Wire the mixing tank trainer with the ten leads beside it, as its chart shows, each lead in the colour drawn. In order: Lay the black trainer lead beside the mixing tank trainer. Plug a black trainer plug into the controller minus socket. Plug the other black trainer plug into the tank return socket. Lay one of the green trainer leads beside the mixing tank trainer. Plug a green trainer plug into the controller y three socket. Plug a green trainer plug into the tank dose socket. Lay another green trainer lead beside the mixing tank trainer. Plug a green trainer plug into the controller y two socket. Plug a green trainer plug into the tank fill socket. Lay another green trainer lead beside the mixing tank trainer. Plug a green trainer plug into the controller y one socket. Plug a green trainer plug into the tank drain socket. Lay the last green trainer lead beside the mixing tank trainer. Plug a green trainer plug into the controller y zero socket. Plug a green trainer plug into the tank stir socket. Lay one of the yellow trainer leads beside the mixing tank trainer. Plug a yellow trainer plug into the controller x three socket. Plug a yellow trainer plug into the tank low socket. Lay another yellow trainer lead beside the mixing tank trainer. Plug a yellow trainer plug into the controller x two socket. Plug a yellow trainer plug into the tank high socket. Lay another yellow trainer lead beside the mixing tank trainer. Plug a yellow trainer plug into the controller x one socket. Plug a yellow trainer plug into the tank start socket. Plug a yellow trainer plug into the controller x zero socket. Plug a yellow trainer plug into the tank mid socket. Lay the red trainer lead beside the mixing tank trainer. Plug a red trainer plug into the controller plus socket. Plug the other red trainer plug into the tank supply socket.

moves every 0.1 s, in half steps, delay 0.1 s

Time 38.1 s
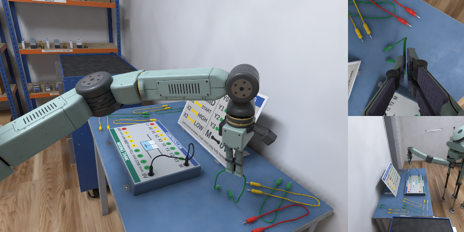C525 R548590374517598508442516420003e452551392

R496406570509476461500e448496547
R484404573507476462500e447502549
R470404566503478468500e447500543
R461404561499478474500e444486531
R447408567494478481500e441478526
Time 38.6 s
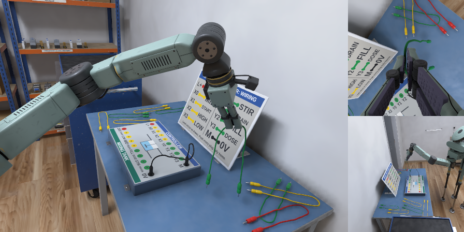C525 R545565392545587522470537412003e438549403

R437422576491478489500
R429436586489478494500
R426450589487480495500
R423466593487480495500
R420480596489478494500
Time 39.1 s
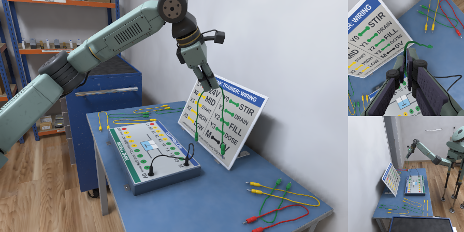C525 R528545413550583524493532406003e422544409

R416494602489478494500
R416506602487478495500e433526532
R417516600487480495500e437534530
R417524600487480495500
R416532602487478495500
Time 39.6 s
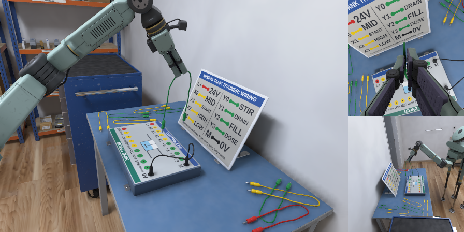C525 R505544438551583524513521403003e403549416

R419538599487478495500e430526515
R424548590487478495500e434530514
R429556577488478497500e442538512
R453562542487480499500
R479560507486482504500
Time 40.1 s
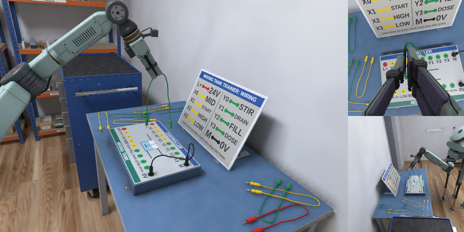C525 R484555463550583524533508406003e386558421

R496558480486484508500
R504560465488488512500
R523562438488494518500
R543564409488498523500
R554562395489500525500
